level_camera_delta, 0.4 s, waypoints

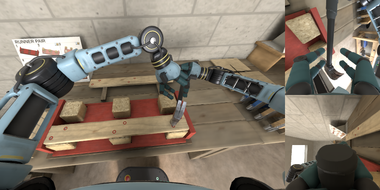R 160 333 462, -95 0 33, 1 100 2, 0, tips 19 20 129, 19 29 141, -19 13 140, -19 -11 139. L 141 309 268, 55 81 -21, 77 -59 -26, 36, tips 19 26 131, 19 -26 131, -19 -27 131, -19 26 131. Base. Head 0 50. Camera 515, 0 77 63, 100 0 0

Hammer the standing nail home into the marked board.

R500498499494500500500t500534464i500440477m500491498r500500500 L410480500491482502482t500491500i500509500m500510500r500492501 B500500500 E500500
